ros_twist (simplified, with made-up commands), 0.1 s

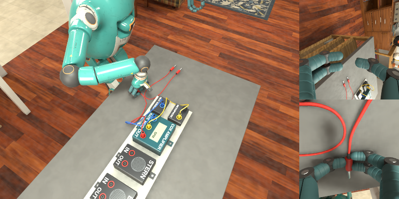R 416 -299 0, -14 4 -99, -27 -96 1, 8, tips 0 -14 129, 12 11 130, -12 12 130. L 486 280 200, 67 -17 -72, 65 -32 68, 21, tips 0 20 130, 12 -19 131, -12 -19 131. Base. Camera 797 -849 849, -29 51 -81, 86 51 1

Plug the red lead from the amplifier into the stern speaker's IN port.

right_twist: {linear: {x: 0.004, y: -0.015, z: 0.104}, angular: {x: 0.02, y: -0.05, z: 0.00}}
right_gripper: {position: 0.000}
right_thumb: {thumb_x: 0.000, thumb_y: 0.063, thumb_z: -0.044}
right_index: {index_x: 0.000, index_y: -0.056, index_z: -0.031}
right_middle: {middle_x: 0.000, middle_y: -0.055, middle_z: -0.035}
left_twist: {linear: {x: 0.000, y: 0.000, z: 0.000}, angular: {x: 0.00, y: 0.00, z: 0.00}}
left_gripper: {position: 0.021}
left_thumb: {thumb_x: 0.000, thumb_y: 0.000, thumb_z: 0.000}
left_index: {index_x: 0.000, index_y: 0.000, index_z: 0.000}
left_middle: {middle_x: 0.000, middle_y: 0.000, middle_z: 0.000}
cmd_vel: {linear: {x: 0.000, y: 0.000}, angular: {z: 0.00}}
